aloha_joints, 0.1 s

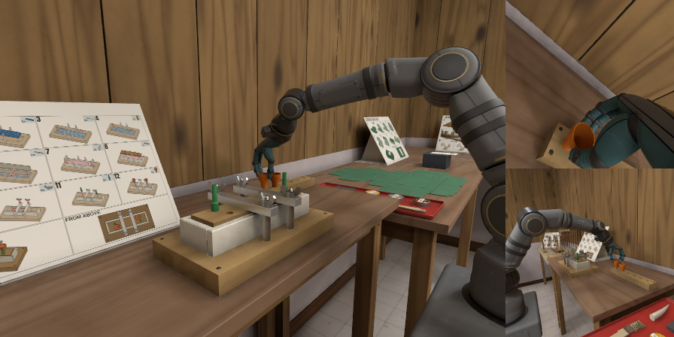R joints 33 30 46 82 -45 46 40, 610 -17 73, 0 0 -100, 97 -25 0, 29, tips 13 17 104, 20 59 105, 6 59 105. Torso joints 416. Base. Camera 90 598 238, 66 -72 -18, -74 -67 -1
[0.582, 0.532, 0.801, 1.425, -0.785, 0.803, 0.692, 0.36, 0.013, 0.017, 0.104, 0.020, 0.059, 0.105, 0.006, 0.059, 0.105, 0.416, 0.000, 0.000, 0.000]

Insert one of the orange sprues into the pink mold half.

[0.578, 0.507, 0.835, 1.309, -0.722, 0.927, 0.614, 0.18, 0.013, 0.026, 0.103, 0.020, 0.054, 0.104, 0.006, 0.056, 0.104, 0.416, 0.000, 0.000, 0.000]
